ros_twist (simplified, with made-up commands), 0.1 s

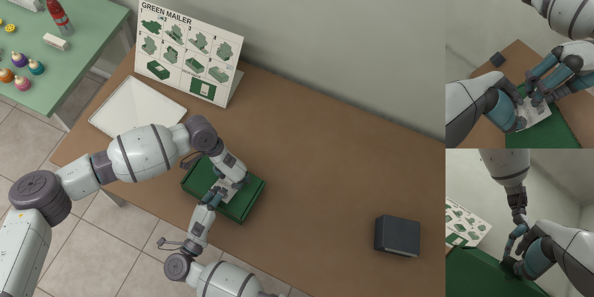R 634 39 124, 88 -13 -46, 46 -8 89, 17, tips 20 39 152, 30 76 155, 6 76 155. L 700 23 116, 1 4 -100, 9 100 4, 30, tips 18 -32 154, 30 -82 155, 5 -82 154. Base. Camera 339 -93 1260, 37 14 -92, 37 -93 0

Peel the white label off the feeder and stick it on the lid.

right_twist: {linear: {x: 0.000, y: 0.000, z: 0.000}, angular: {x: 0.00, y: 0.00, z: 0.00}}
right_gripper: {position: 0.017}
right_thumb: {thumb_x: 0.000, thumb_y: 0.000, thumb_z: 0.000}
right_index: {index_x: 0.000, index_y: 0.000, index_z: 0.000}
right_middle: {middle_x: 0.000, middle_y: 0.000, middle_z: 0.000}
left_twist: {linear: {x: -0.022, y: 0.005, z: -0.049}, angular: {x: 0.00, y: 0.00, z: 0.00}}
left_gripper: {position: 0.028}
left_thumb: {thumb_x: 0.000, thumb_y: 0.000, thumb_z: 0.000}
left_index: {index_x: 0.000, index_y: 0.000, index_z: 0.000}
left_middle: {middle_x: 0.000, middle_y: 0.000, middle_z: 0.000}
cmd_vel: {linear: {x: 0.000, y: 0.000}, angular: {z: 0.00}}
